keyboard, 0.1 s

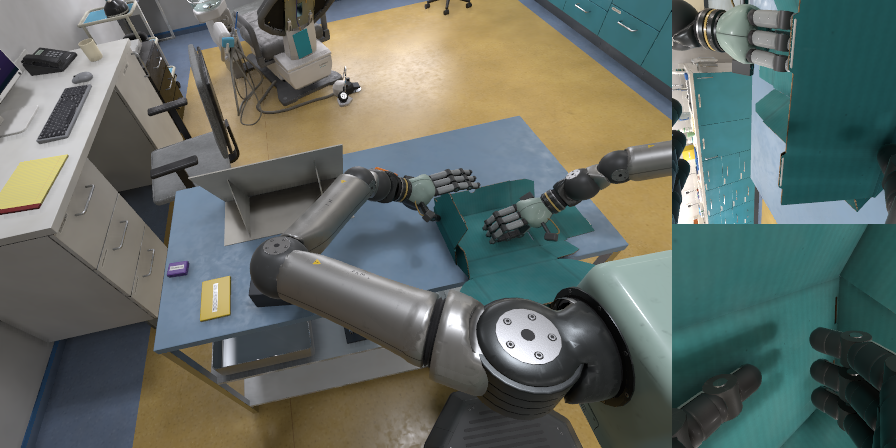R 335 860 589, -73 68 -10, -66 -74 -13, 32, tips 0 -24 143, 23 26 146, 0 25 147, -23 26 147. L 206 734 625, 85 51 16, -50 86 -9, 126, tips 0 74 145, 23 -74 147, 0 -74 147, -23 -74 147. Base. Camera 893, -10 78 61, 99 13 0

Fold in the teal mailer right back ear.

R> z37
